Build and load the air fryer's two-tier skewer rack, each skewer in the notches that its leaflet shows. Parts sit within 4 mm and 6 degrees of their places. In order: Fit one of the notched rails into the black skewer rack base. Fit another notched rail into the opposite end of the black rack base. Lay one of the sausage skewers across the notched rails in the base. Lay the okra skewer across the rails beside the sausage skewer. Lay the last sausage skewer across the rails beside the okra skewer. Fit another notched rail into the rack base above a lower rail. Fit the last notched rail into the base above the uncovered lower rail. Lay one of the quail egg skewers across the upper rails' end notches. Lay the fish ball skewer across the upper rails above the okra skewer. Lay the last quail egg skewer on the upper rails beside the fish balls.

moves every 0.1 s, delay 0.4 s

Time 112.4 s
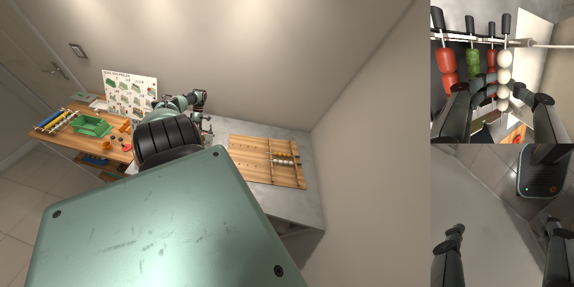C552 R568671187502599488453512587126t500425646i512574647m488574647e498621156 L469667394488583445477444420014t500515645i512484647m488485646e455588355 E566552

Lt500502500m500498500
Lt500502500
hold
hold
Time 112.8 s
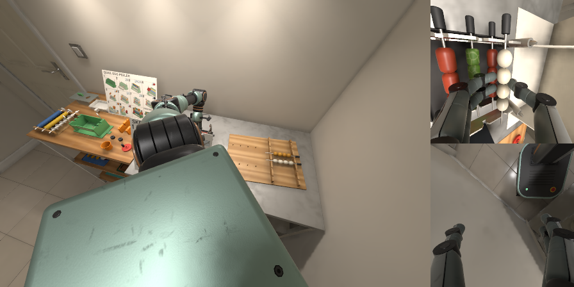C552 R568671187502599488453512587126t500425646i512574647m488574647e498621156 L469667394488583445477444420021t500519646i512481647m488481646e455588355 E566552

L500498499
L501491503
L502481507
L505469507501500500500
L511461506502500500500t500503500i500497500m500497500
L526469508503499499500
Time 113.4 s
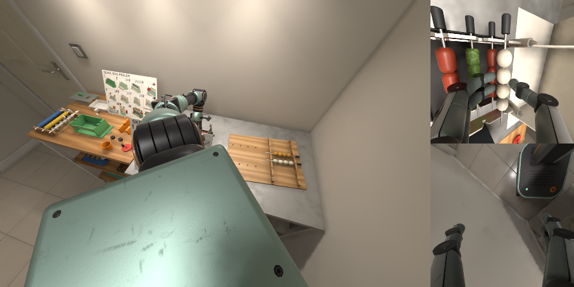C552 R568671187502599488453512587126t500425646i512574647m488574647e498621156 L469665395488583445477444420023t500520646i512481647m488481646e455587356 E566552

L542482511505499499500
L550493513506499499500i500499500
L553497514507499499500
L554499511507498499500
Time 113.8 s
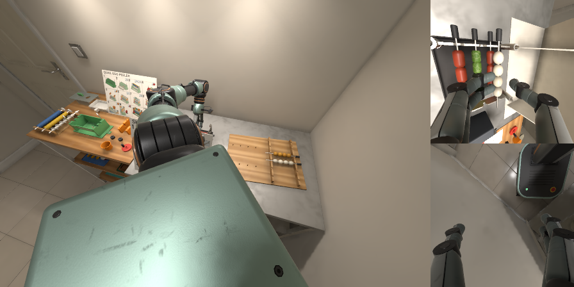C552 R568671187502599488453512587126t500425646i512574647m488574647e498621156 L478652399489585449478447418027t500523646i512478647m488479646e454580359 E566552

L554499507508498498500
L553499503508499498500
L554499500508499499500
L553499496508499499500
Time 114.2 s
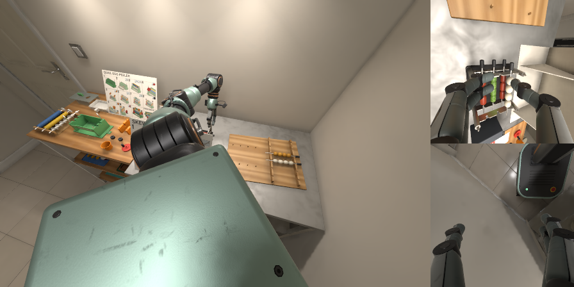C552 R568671187502599488453512587126t500425646i512574647m488574647e497621155 L501651405491590457479456413028t500523646i512478647m488478647e469587359 E566552

L554500493509499498500
L552500489509499498500
L553499486508499498500
L551499485508498498500
